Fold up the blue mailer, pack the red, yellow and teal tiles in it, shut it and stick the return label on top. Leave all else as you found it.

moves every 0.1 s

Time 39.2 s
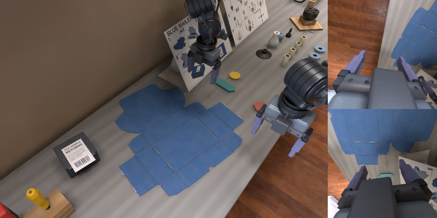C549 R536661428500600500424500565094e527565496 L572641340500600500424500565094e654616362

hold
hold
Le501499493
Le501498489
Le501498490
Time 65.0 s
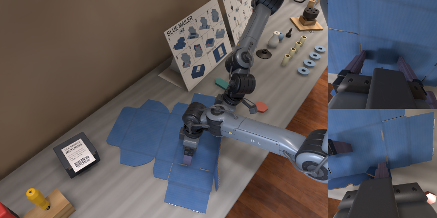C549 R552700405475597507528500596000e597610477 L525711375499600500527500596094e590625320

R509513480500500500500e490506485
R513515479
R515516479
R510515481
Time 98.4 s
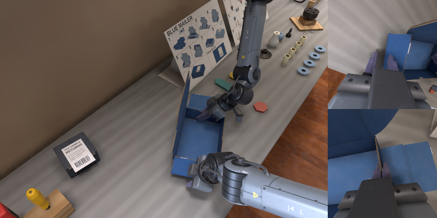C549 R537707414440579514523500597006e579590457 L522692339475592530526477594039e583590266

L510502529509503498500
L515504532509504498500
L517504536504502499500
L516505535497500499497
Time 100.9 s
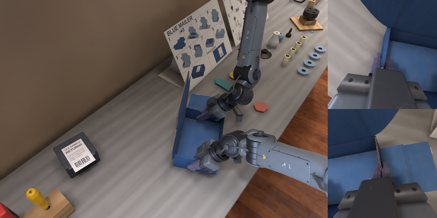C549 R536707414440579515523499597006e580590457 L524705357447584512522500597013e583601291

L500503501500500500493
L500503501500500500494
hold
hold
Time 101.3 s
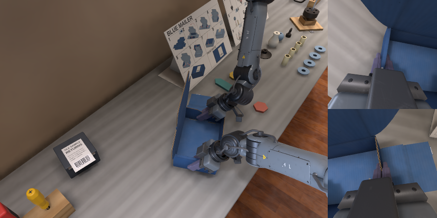C549 R536707414440579515523499597006e580590457 L524705357447584512523500597013e583601291

hold
L501503501500499500500
L501505501500499500507
L503510499e497501507
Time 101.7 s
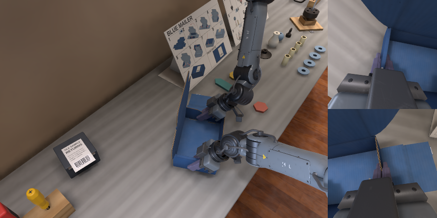C549 R537707414440579515523499597006e580590457 L524706357447584512522500598013e583601291

L504515498e497502508
L506517497499500500507
L507517497
L507517496
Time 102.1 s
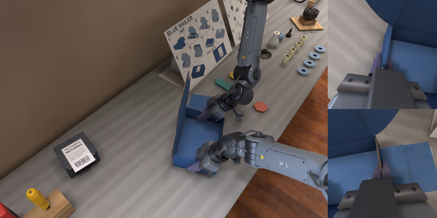C549 R536707414440579515523499597006e580590457 L524708357448585511522500598014e582601292

L507516496
hold
L506515496501501502510
L507516496501501503503
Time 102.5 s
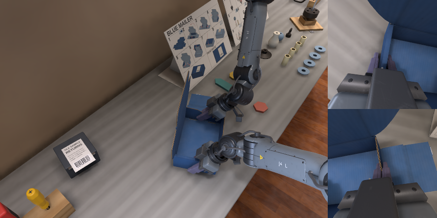C549 R536707414440579515523499597006e580591457 L524709357450586512522499598024e582601292

L506515495500500504497
hold
hold
hold
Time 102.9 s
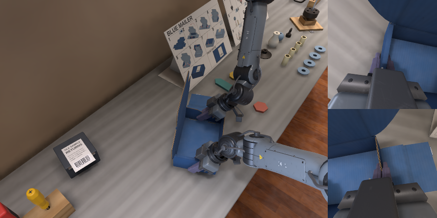C549 R536707414440579515523499597006e580591457 L524709357450586511522500598018e582601292

hold
L506514496501500505497
hold
hold
hold
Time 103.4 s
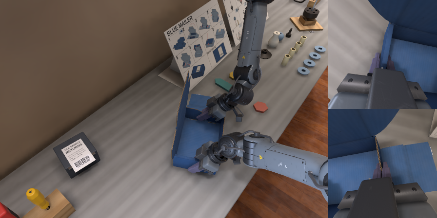C549 R536707414440579515523499597006e580591457 L524709357450586511522500598018e582601292

hold
hold
R503501500500500500500
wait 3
R503501500500500500500
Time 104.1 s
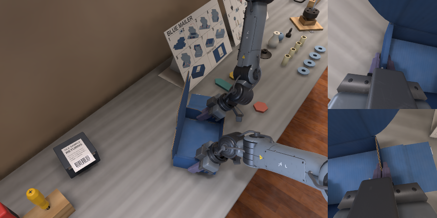C549 R536707414440579514523500597006e580591457 L524709357450586511521500598018e582601292

hold
hold
hold
R503500500500500500510 L504510497
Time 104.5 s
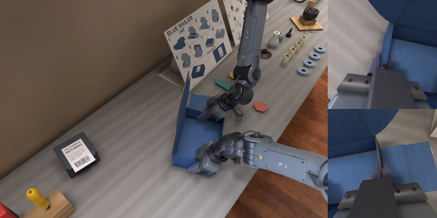C549 R537707414441579514523500597006e580590458 L524709357450586511521500598018e582601292

R502501500501500500508 L503506498
R502501498501500501500 L503505498
R504500496501500501500 L503506498
R516489493500500497500
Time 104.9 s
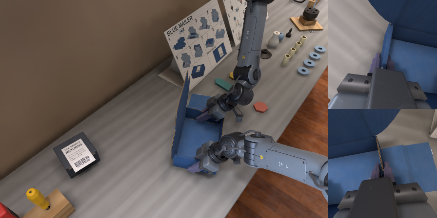C549 R536707414440579515523499597014e580591457 L524708357449585511522500598018e582601292

R527474492498500493500 L504507498500501503492
R528468497497500490500 L504508499
R524470501497500489500e505485536 L504508498499500503500
R515475509497500490500
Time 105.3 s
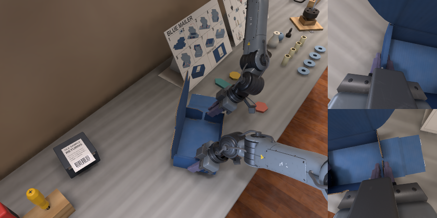C549 R548695412452587512523499597014e581585471 L524708357448585511522501598014e582601292

R505481519497499490500
R496490531497499489500
R489496538496500489500e516485528 L504508497500500502495
R490502542496500489500e510485522
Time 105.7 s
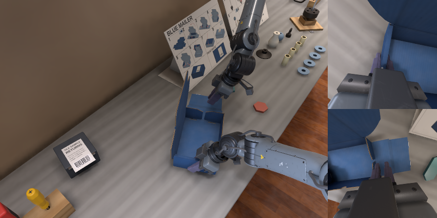C549 R546689424466594507522501597014e588579485 L524708357448585511522501598014e582601292

R494507543497500489486e506488516
R501513542497500489500e504491512
R505518541497500489500e502493508
R509522540497499489500e500496504
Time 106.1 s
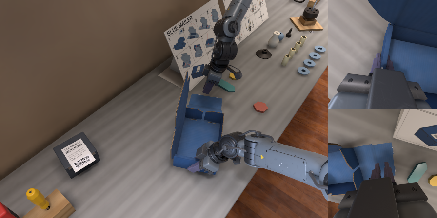C549 R545694442481598502522502597010e590575491 L524708357448585511522501598013e582601292

R511524538496499489500e498499499
R510531528496500489500e492508488
R507535516497500490500e487515477
R505524505498500494500
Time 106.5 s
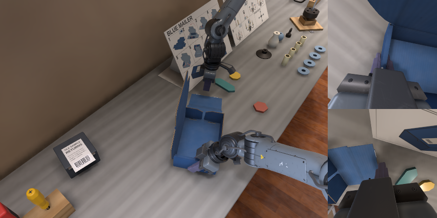C549 R548707455497600497522504597000e587578486 L524708357448585511522501598013e582601292

R503507502500500498500
hold
hold
L504508498
hold
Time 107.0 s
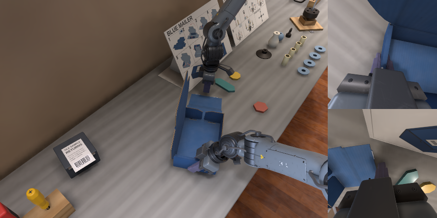C549 R549709455499600497522503597000e587578484 L524708357449585511522501598013e582601292

R500500500
hold
hold
hold
R502507499
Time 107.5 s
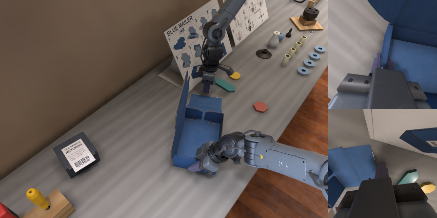C549 R548709455499600497522503597000e586578484 L524708357449585511522501598013e582601292

R503512497
R502509494
R501503492
R500502490
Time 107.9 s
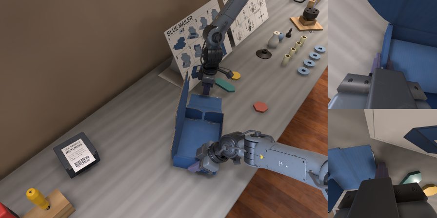C549 R549711454499600498522503597000e586580481 L524708357449585511522501598013e582601292

R499501488
R500497490
R501491494
R500486491
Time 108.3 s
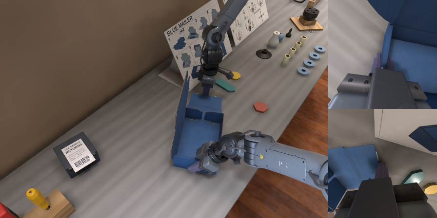C549 R548710452499600498522502597000e586580482 L524708357449585511522501598013e582601292

R499484486
R498482481
R497482477e496494505
R496483474e494495503
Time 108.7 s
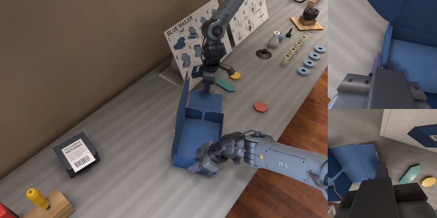C549 R547703450499600499523501597000e586577485 L524708357449585511522501598013e582601292

R497487475
R500496490493500501500
R504505509490500502500
R507514521489500503500
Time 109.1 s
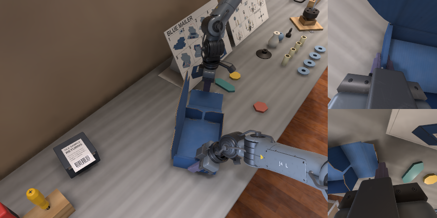C549 R547698446499600494523506597000e587575489 L524708357449585511522501598013e582601292

R507518522490500502500
R506522514
R502523502498500501500
R498514491496500504500
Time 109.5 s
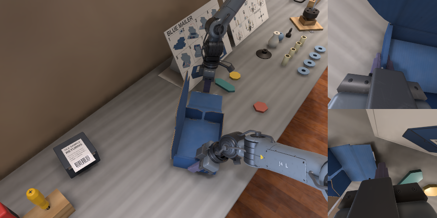C549 R548708453496598483522518596000e590578487 L524708357449585511522501598013e582601292

R496501487494500507500
R496491486492500509500
R495485480488499509500e511493512
R493484475487498510500
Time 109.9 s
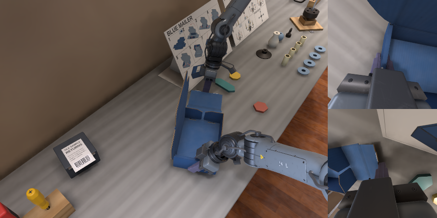C549 R546705449485595472519531593000e594577490 L524708357449585510521501598013e582601292

R492486473487497510500
R495492478490498507500
R497498484493499504500
R498508487
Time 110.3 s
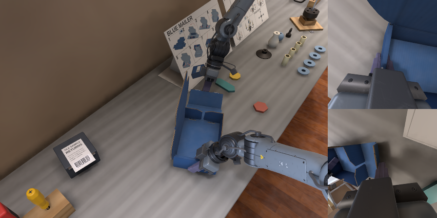C549 R543701440476587458513546588000e597577491 L524708357449585510521501598013e582601292

R499516490498499500500
R500518491
R499519488
R500509490501500501500
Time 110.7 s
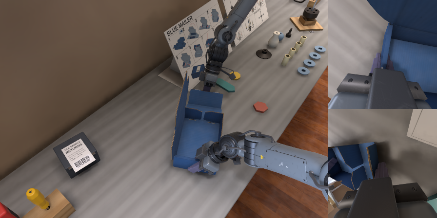C549 R543708437476586455512548587000e595582485 L524708357449585510521501598013e582601292

R501493499503501502500
R501485498505501501500
R500483494507501501500
R498482491509502502500e501491510
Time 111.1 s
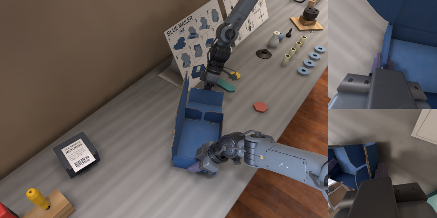C549 R542702435474589462512542590000e597580489 L524708357449585511522501598013e582601292

R499482490511502503540e500493507
R500485498512502503540e502495506
R501490505512503503540e502496504
R500491500509502503540
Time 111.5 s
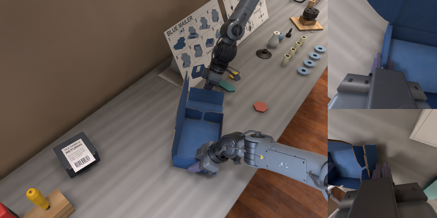C549 R542696435468593479515526595016e598577491 L524708357449585511522501598013e582601292

R498490486505501503540
R496493477499500503500
R495498472494498502500
R499503469491497502500
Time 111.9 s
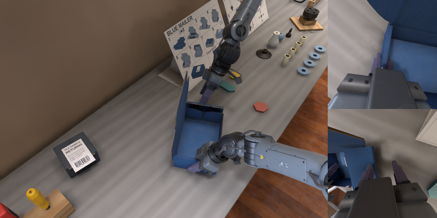C549 R540692427464591479513527595056e597578490 L524708357449585511522501598013e582601292

R502505465491497502500
R503506462497498500500e491513482
R501505461503499498500e486514477
R500504468e489511481
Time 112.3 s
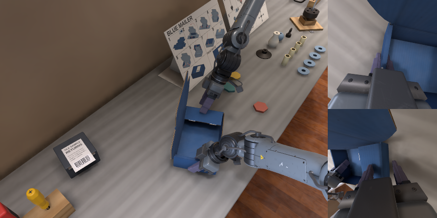C549 R538693412464589474511532594056e594583483 L524708357449585511522501597013e582601292

R502503490501500499497
hold
hold
R502501500501500500500
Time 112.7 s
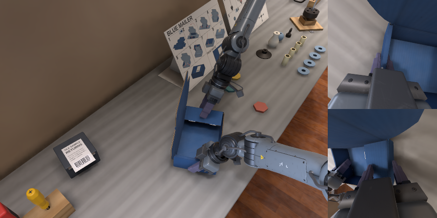C549 R538693409464590474511532594054e594584481 L524708357449585511522501598013e582601292

hold
hold
hold
R502505498506502499500
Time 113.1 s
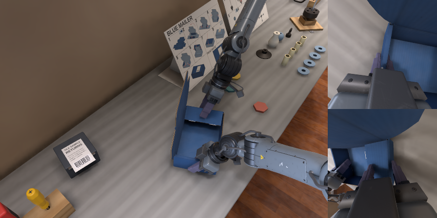C549 R538693409464590475511531594053e594584481 L524708357449585511522501598013e582601292

R501509496511504499489
R501511498513505501500
R502512504514505503475
R502513507513505504500
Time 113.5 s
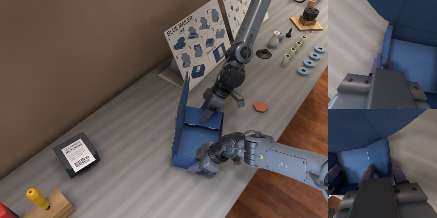C549 R538698409460592496518512598049e592588474 L524708357449585511522501598013e582601292

R501511508511504504471
R500510507509503505500
R499510502507503505489
R499511501505502506500e493505484
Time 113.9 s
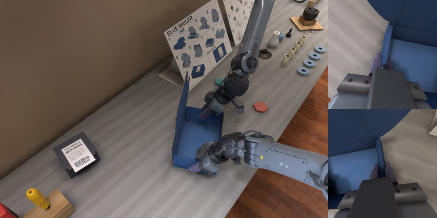C549 R538701413455589510523501597020e591591468 L524708357449585511522501598013e582601292

R499512500503501506490e493505486
R499514500501500506490
R498515498501500505493
R499513498501500503493
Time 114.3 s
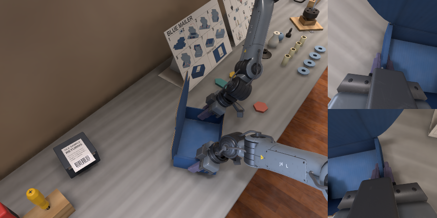C549 R537704414447584513523500597013e589592464 L524708357449585511522501598013e582601292

R500512497500500501493
R500511497500500500494
R500511497501500499494
hold
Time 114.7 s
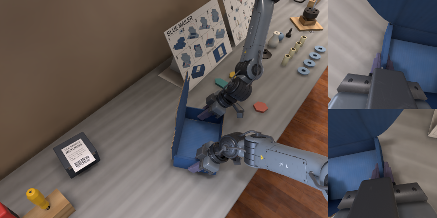C549 R537704414447584513523500597012e589592464 L524708357449585511522501598013e582601292

R500510497
hold
hold
hold
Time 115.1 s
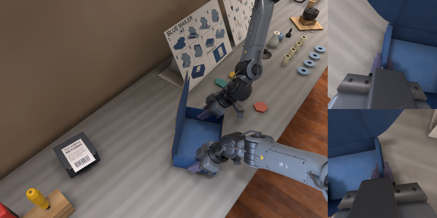C549 R537704414447584513523500597012e589592464 L524708357449585511522501598013e582601292

hold
R502515498499500500507
R504520498
R505523499
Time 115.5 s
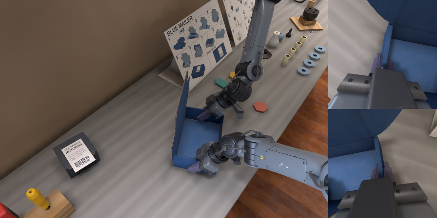C549 R537705414446583513523500597014e589593463 L524708357449585511522501598013e582601292

R507524499500500499507
R508522499
R507517500
hold
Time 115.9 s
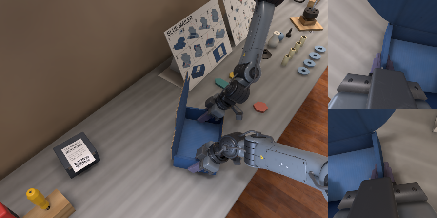C549 R538708414449585512523500597014e590594461 L524708357449585511522501598013e582601292

R506515500501500503510
R507516500501500503503
R507516501501500504497
R507516501501500504500
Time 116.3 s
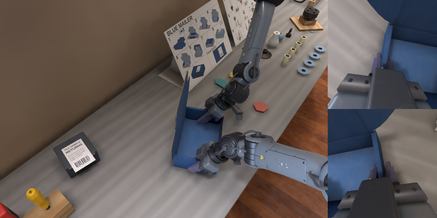C549 R538709413450586511523501597024e590594461 L524708357449585511522501598013e582601292

hold
R506515502502500505497
hold
hold
hold
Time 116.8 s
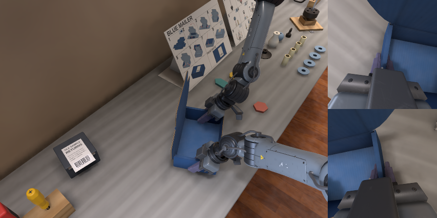C549 R538709413451586511523501597018e590594462 L524708357449585511522501598013e582601292

hold
hold
R505511501503500505510 L502505498500500503500
R505504500 L501502498501501503500
R515488498e499497505
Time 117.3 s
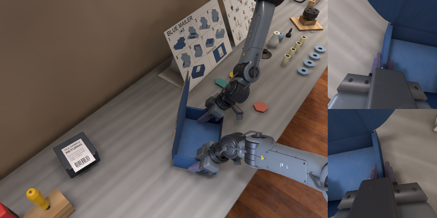C549 R539708414450586512523500597022e590594462 L524708357448585512523500597013e583601291

R526470494501501504500e499490518 L500502498
R529459493499503501500e502487525
R527458495497505497540e505487526
R520465503496507494540
